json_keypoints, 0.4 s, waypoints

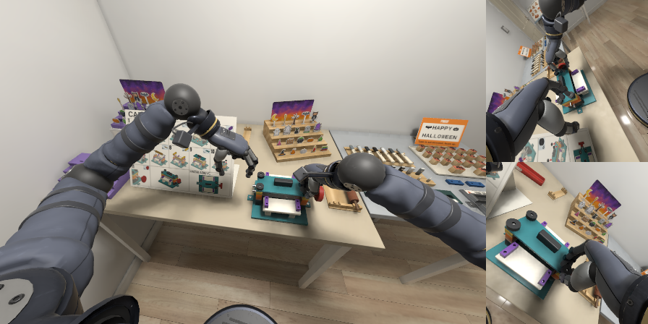R 489 -93 110, 0 1 -100, 96 26 0, 15, tips 15 32 123, 24 59 124, 8 65 125, -11 43 56, -22 42 51. L 441 124 191, 0 0 -100, -26 97 0, 60, tips 15 -9 124, 24 -84 125, 6 -84 125, -10 -41 66, -22 -39 59. Base. Camera 130 23 522, 72 18 -67, 25 -97 0
{"right": {"points": [489.1, -94.7, 230.4, 472.5, -97.9, 110.4, 505.8, -88.8, 110.5], "thumb": [14.6, 32.5, 123.4], "index": [24.3, 58.7, 124.0], "middle": [7.7, 65.4, 124.7], "ring": [-10.5, 43.4, 55.7], "little": [-22.0, 41.6, 50.9]}, "left": {"points": [440.9, 124.8, 311.3, 430.8, 162.9, 191.1, 451.2, 85.8, 191.4], "thumb": [15.1, -9.3, 124.1], "index": [24.0, -83.8, 125.3], "middle": [6.4, -84.3, 125.3], "ring": [-10.1, -40.9, 65.6], "little": [-21.7, -39.4, 59.5]}, "base": [0.0, 0.0, 0.000]}

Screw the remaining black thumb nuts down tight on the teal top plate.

{"right": {"points": [492.3, -99.2, 230.3, 482.0, -101.8, 110.4, 502.0, -96.4, 110.3], "thumb": [23.6, 61.5, 110.4], "index": [22.0, 49.6, 120.2], "middle": [5.7, 48.3, 116.8], "ring": [-10.7, 43.1, 55.5], "little": [-21.4, 41.3, 51.3]}, "left": {"points": [432.5, 142.0, 311.2, 414.2, 178.0, 191.3, 449.7, 106.3, 191.0], "thumb": [15.5, -9.1, 124.3], "middle": [6.4, -84.5, 125.3], "ring": [-10.2, -39.9, 66.1], "little": [-21.7, -39.6, 59.2]}, "base": [-0.3, 0.0, 0.000]}
